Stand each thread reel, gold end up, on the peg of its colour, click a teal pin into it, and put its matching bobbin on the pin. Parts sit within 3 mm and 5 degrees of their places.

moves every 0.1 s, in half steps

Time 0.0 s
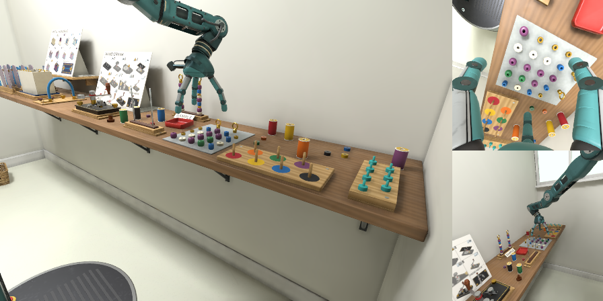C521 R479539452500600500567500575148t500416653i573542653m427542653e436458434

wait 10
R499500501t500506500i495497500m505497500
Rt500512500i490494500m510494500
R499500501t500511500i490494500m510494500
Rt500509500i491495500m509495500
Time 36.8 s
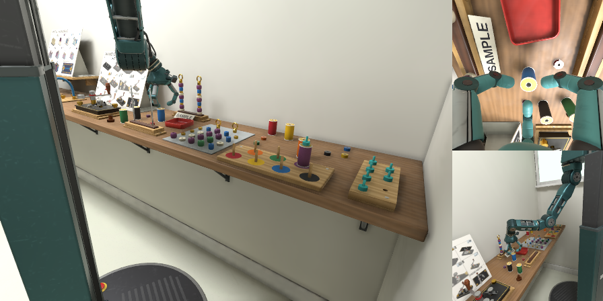C521 R431553515500600500409500458049t500467637i528516637m472516637e431501444

hold
R499512498500498500500t500503499i498499499m502499499
R497522499t500505499i496498499m504497499
R496528497
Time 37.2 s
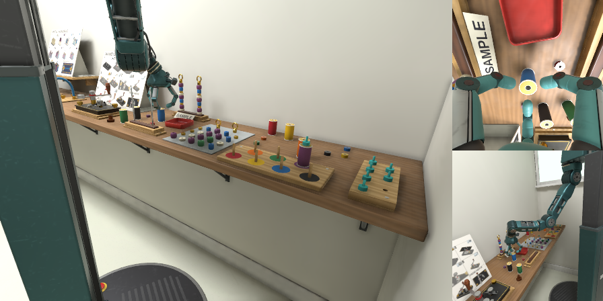C521 R430556515500600500409500458043t500471636i526515636m474515636e431501444

R497526499i496497500m504498500
R499520498t500506500i496498500m504498500
R501512502500500500500i496498500m504498500
Ri496498500m504498500
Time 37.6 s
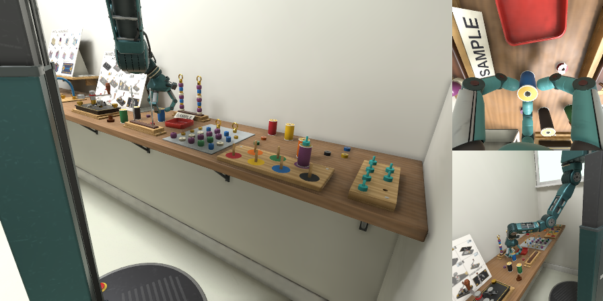C521 R430560515500600500409500458033t500477636i522513636m478512636e431501444

R500500500t500502500i496498500m504498500
Rt500502500i496498500m504498500
R500498500t500498500i499500500m501500500
R500482500t500502498i495497497m505497497
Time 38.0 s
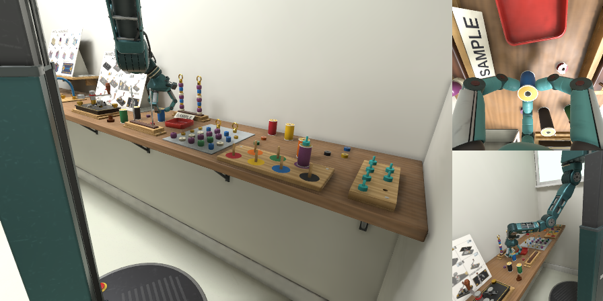C521 R430559515500600500409500458029t500477637i520512637m480511637e431501444

R501464497500502500500t500506495i490494493m510494493
R508444489500506500500t500510494i486492490m513492490
R519434479500510500500t500508495m512493492
R537434458500512500500t500508496i488493492
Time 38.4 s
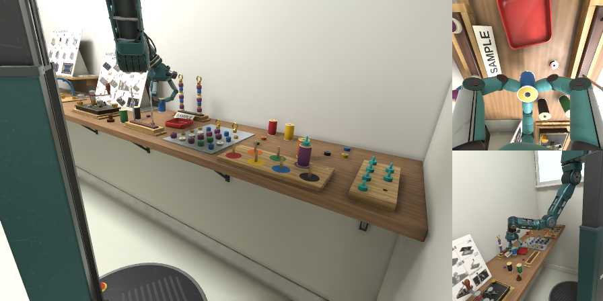C521 R433547512500600501407500462027t500478635i519511635m482511635e432502443

R554444438498514501500
R567462425498514501500
R572476418497514499500
R575488414497516499500
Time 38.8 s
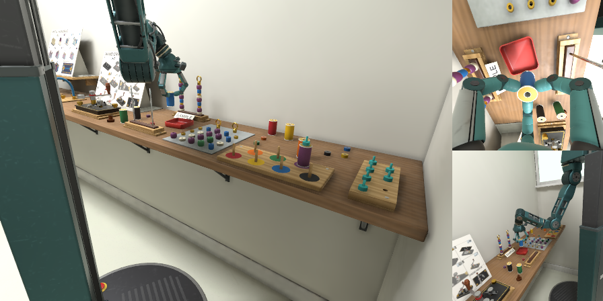C521 R447539496500600500404500472027t500478635i519511635m482511635e438508433

R576496416499516498500
R574500417499516498500
R573502415497516499500
R573502415497514499500
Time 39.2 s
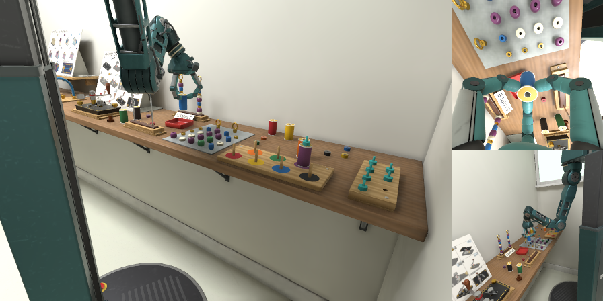C521 R462539478500600500401500484027t500478635i519511635m482511635e444514420

R574500417499514498500
R574500417499516498500
R573500415500516500500
R573500415499514498500
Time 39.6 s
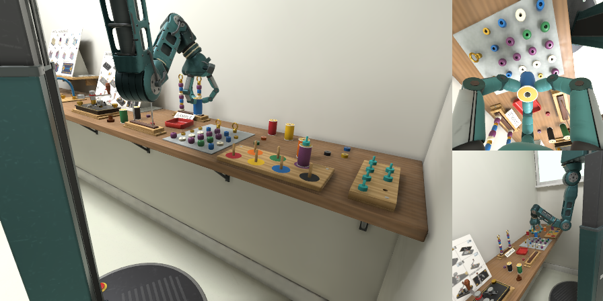C521 R478539460500600501400500495027t500478635i519511635m482511635e447517406

R574500417497514499500
R574500417499516498500
R574500417499516498500
R574500417499514498500
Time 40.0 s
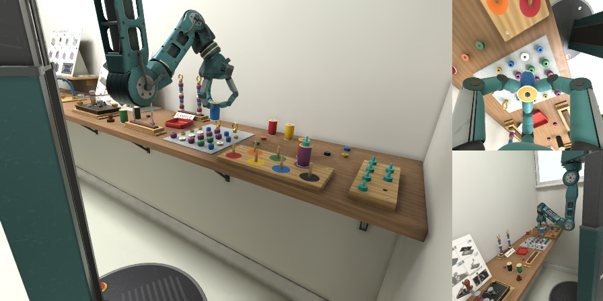C521 R494539442499600500400499506027t500478635i519511635m482511635e446518398

R574500417499514498500
R574498417499514498500
R574500417499516498500
R576500416499516498500
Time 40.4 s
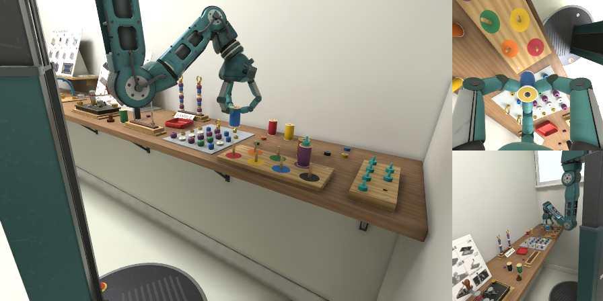C521 R509539424499600501401499517027t500478635i519511635m482511635e446518396

R576500416497514499500
R576498416497514499500
R577500418499516498500
R575500419499516498500
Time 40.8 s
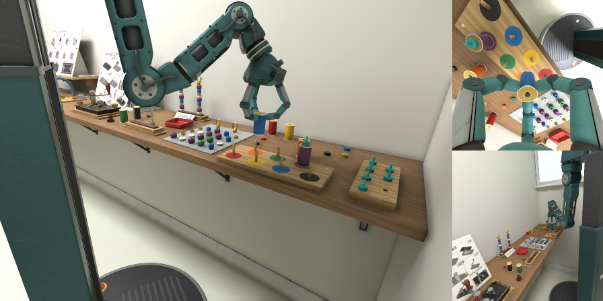C521 R523539408499600500404499526027t500478635i519511635m482511635e453517397

R571500420498514496500
R563504429499512498500
R550512445499510498500
R533522467499508498500
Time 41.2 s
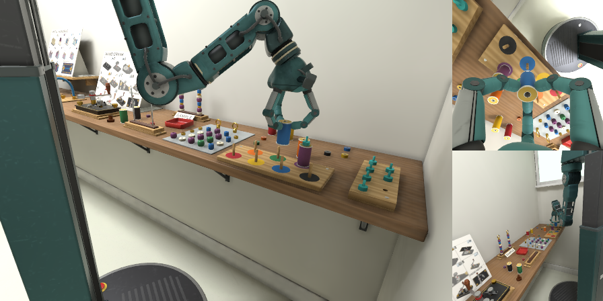C521 R536540393500600501406499535027t500478635i519511635m482511635e463516396

R515526485
R504518495
R500508500
hold
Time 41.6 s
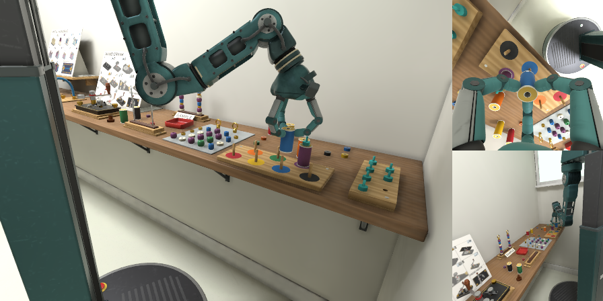C521 R538544391500600500407500537027t500478635i519511635m482511635e462516395

R501500502
hold
hold
R494500501
R488500502
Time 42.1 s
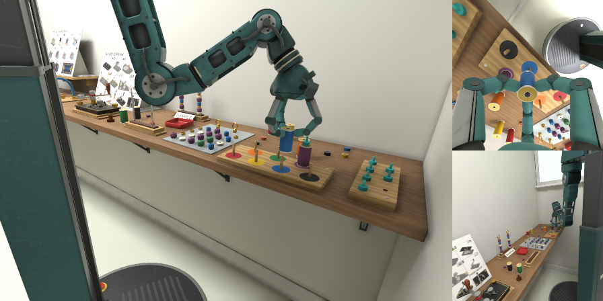C521 R537544391500600500407500537027t500478635i519511635m482511635e462516396

R490506503
R496514502
R500520500
R500522500
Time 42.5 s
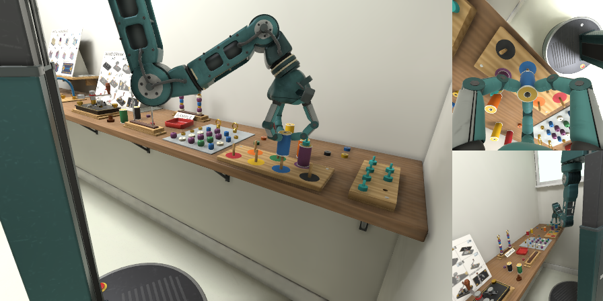C521 R536547392500600500407500537027t500478635i519511635m482511635e460516396

R500526500
R500530500
R500532500
R500528500
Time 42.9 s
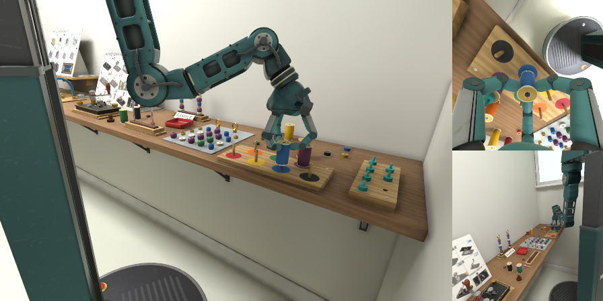C521 R536553392500600500407500537027t500478635i519511635m482511635e458517395

R500524500
R500520500
hold
hold
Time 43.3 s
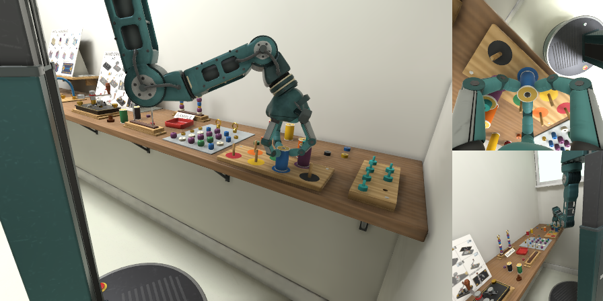C521 R536556392500600500407500537027t500478635i519511635m482511635e456517395

R500502500
hold
Rt500506497i490495495m509495495
R500500500t500502499i496498498m503498498
Rt500499500i501500500m499500500
R500498500t500498500
Rt500498500i502501500m499501500
R500496500t500498500i502501500m498501500
R500490500t500495500i505503500m495503500
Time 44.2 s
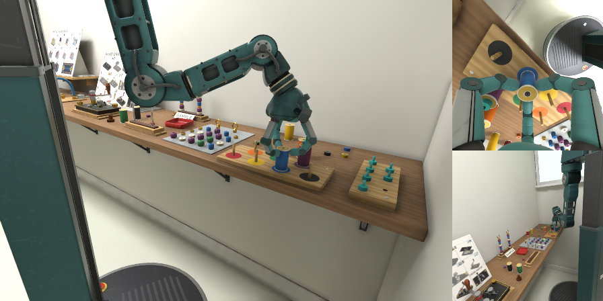C521 R536556392500600500407500537032t500475635i521512636m479512636e456517395

R500480500t500492501i507504501m492505501
R504470503
R510458511498502501500t500496501
R519452524m498501501
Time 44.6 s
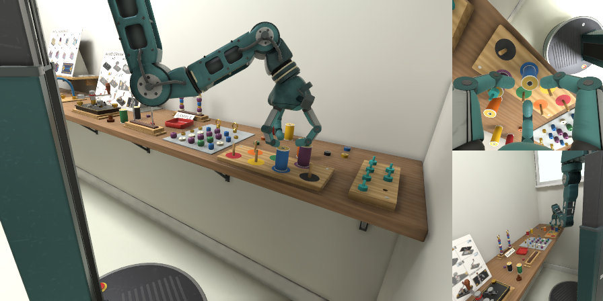C521 R538548393500600499407500537047t500468636i527516637m472516636e459516396

R534460548500502500500t500499501
R548472567500504500500
R558484578500504500500
R561494579500504500500
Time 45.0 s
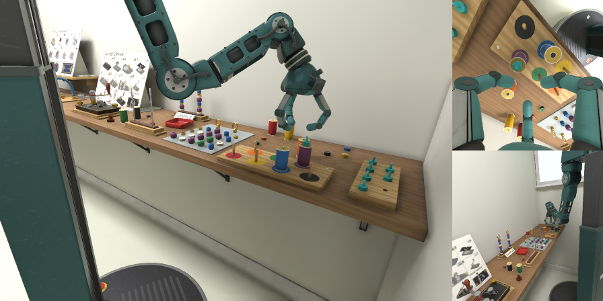C521 R548543407500600499408501540049t500467637i528516637m472516637e471513400

R557506576500504500500
R552514570500504500500
R537528550502504499500
R522538529
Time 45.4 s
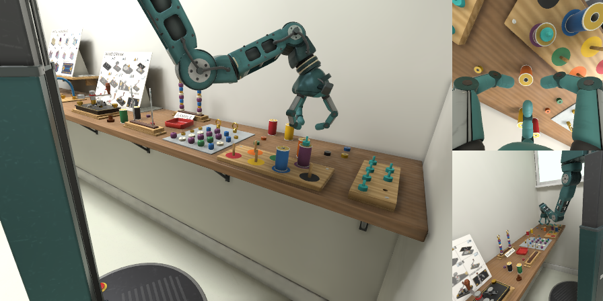C521 R558548420500600499409500542049t500467637i528516637m472516637e482508407

R509538513
R502528504
R499516498
hold
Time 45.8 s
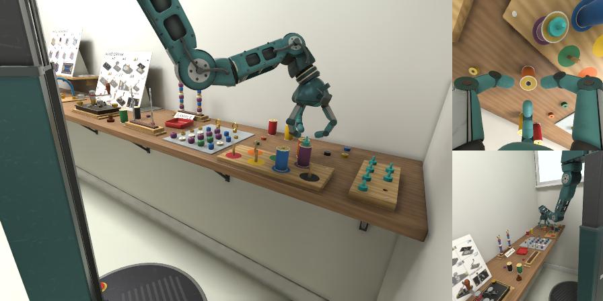C521 R558553421500600500409500542049t500467637i528516637m472516637e481508408

R500500500
hold
R500500500t500503499i497498499m502499499
R499510498t500505499i495497499m504498499
R496522497i495497500
R496526497i496498500m504497500
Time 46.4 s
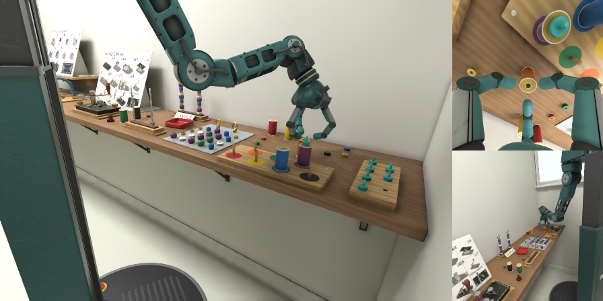C521 R558555421500600500409500542041t500471636i524514636m474515636e481509407

R499526498t500506500i496498500m504498500
R499520498i496498500m504498500
R500512500i496498500m504498500
R500504500t500503500i496498500m504498500
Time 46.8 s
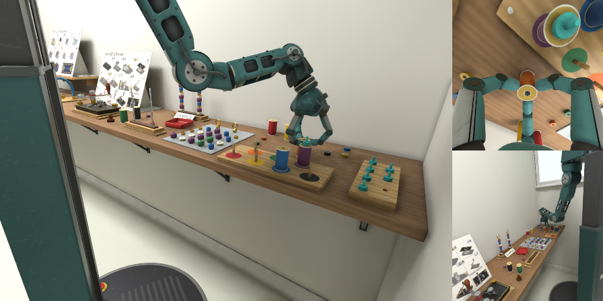C521 R558559420500600500409500542031t500477636i520511636m479512636e480509407

Rt500503500i498499500m504498500
Rt500498500m501500500
R500500500t500502498i494497497m505497497
R500488500t500505496i490494494m509495494
R498472501t500507496m509495494
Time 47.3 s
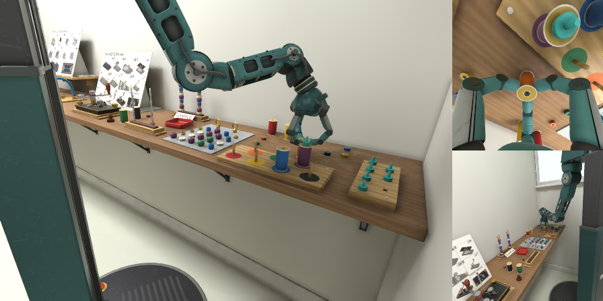C521 R558558420500600500409500542027t500477636i518510636m481511636e480509407

R494452501
R484442499500502500500
R462438500i491495494m509495494
R438442498t500506497i490494493m510494494
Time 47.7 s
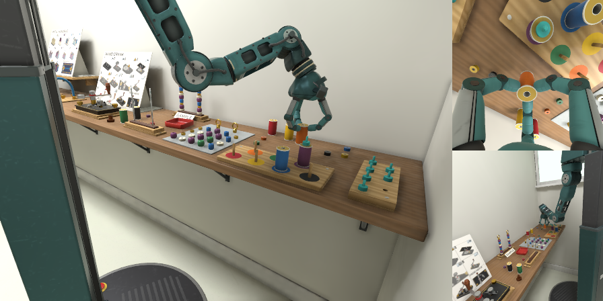C521 R554547420501600500410501543026t500478635i517510636m481511636e478510407

R418454498499502503500t500507496i489493492m512493493
R407468499t500508495i488493491m512493492
R404484498501502502500
R409494498t500508496
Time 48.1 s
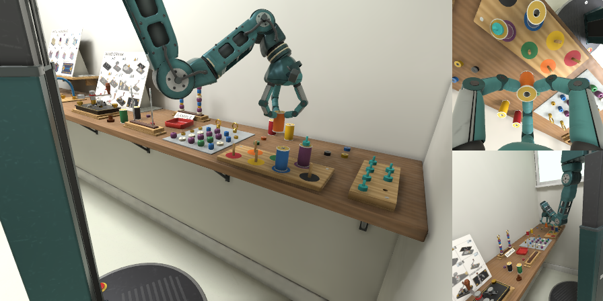C521 R538540420501600500410501544026t500478635i517510636m481511636e466514405

R425508498
R444518500499502503500
R469524500t500506496i490494493m510494493
R489524501t500505498i492495495m508495495
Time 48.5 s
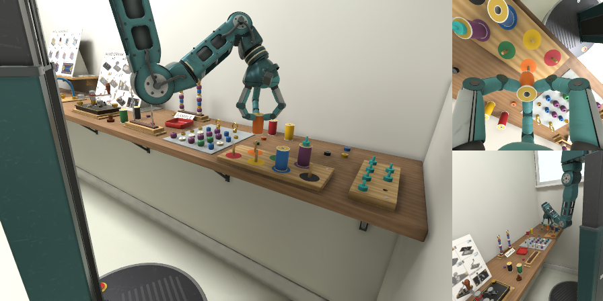C521 R523542420500600500411500545026t500478635i517510636m481511636e456517401

R500516500m508495495
R502506499m508495495
Rm508495495
R500500500
hold
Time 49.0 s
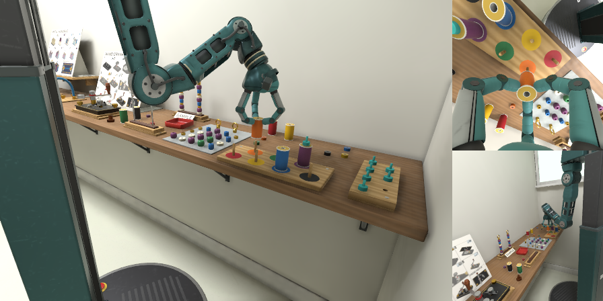C521 R523544420500600500411500545026t500478636i517510636m481511636e455517401

hold
R498506496
R497514495
R497520495
R498520496
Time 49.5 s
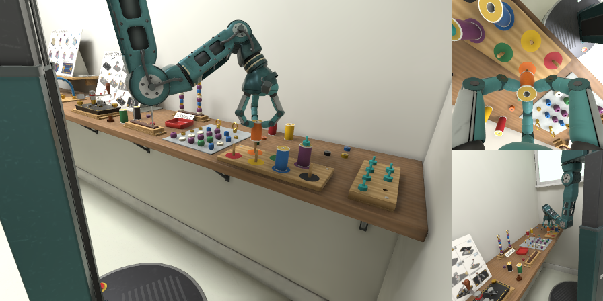C521 R523547419500600500411500545026t500478636i517510636m481511636e454517400

R500522500
R500524500
R500526500
R500526500
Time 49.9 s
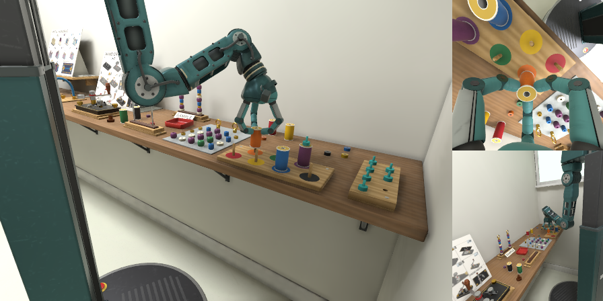C521 R523551419500600500411500545026t500478636i517510636m481511636e452517399

R500524500t500505497i492494494m508494495
R500520500i492494494m508494495
Ri492494494m508494495
Ri492494494m508494495
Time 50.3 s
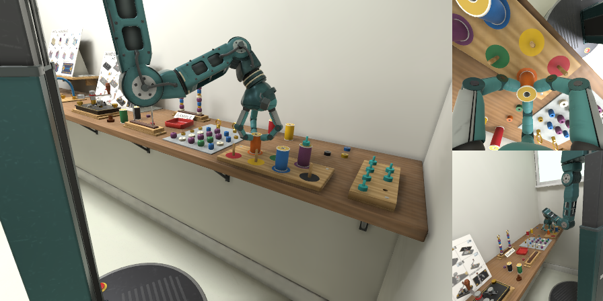C521 R523556419500600500411500545026t500478635i517510635m481511636e451517398

Rt500506497i491493494m509493494
Rt500505498i492494495m508494495
Rt500504498i494495496m506495496
Rt500501500i498498499m502498499
Rt500499500i501500500m499500500
R500498500t500499500
Rt500498500i502501500m499501500
R500496500t500497500m498501500
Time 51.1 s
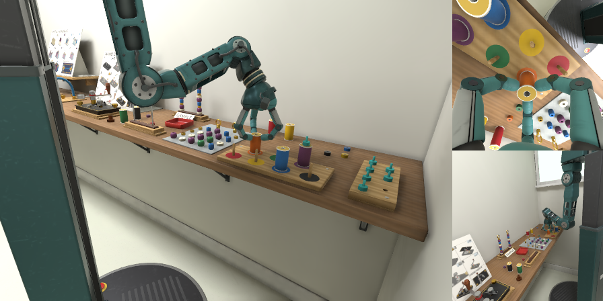C521 R523556419500600500411500545030t500476636i519511636m480512636e451517398

R500490500t500494500i506504500m495503500
R500480500t500492501i509505501m492504501
R502470504500498500500
R507462519499494498500
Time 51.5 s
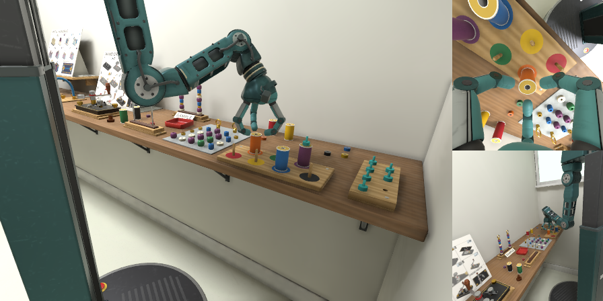C521 R523551420500600500410500544047t500468637i527516637m473516637e452517399

R515462537502490499500
R525474561502488499500
R532488580502486499500
R536496592502484499500
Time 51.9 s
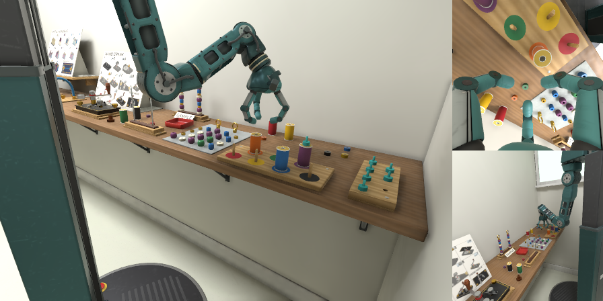C521 R528546434501600501407501536049t500467637i528516637m472516637e460516405

R538498595504484498500
R538500595503484496500
R537500593503482496500
R538500595505482497500
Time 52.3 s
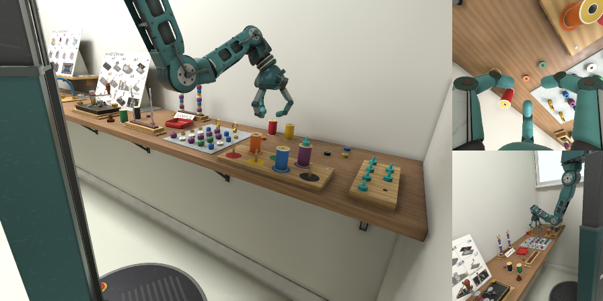C521 R536546451502600502403502525049t500467637i528516637m472516637e469511415

R537498593505484497500
R535500590503484496500
R532502585503484496500
R525514566503488496500
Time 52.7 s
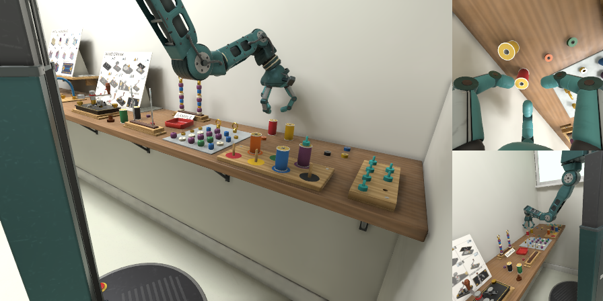C521 R543546471504600504401503513049t500467637i528516637m472516637e477505426

R517524545504490498500
R508530520
R503526505
R501516497
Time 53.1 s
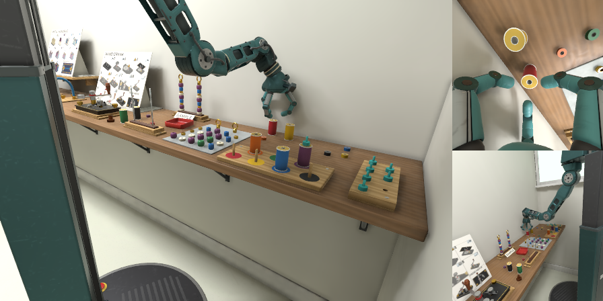C521 R546552477504600505400503509049t500467637i528516637m472516637e479502429

R499506498
hold
R500500500
R500502500t500503500i498499500m502499500
R499510498t500505500i496498500m504498500
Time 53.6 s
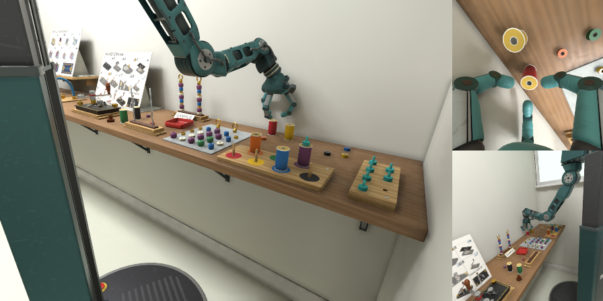C521 R545553477504600506400504509048t500468637i528516637m472516637e479503429

R498522496
R498528496i495497500m505497500
R499526498t500506500i495497500m505497500
R499518498i495497500m505497500
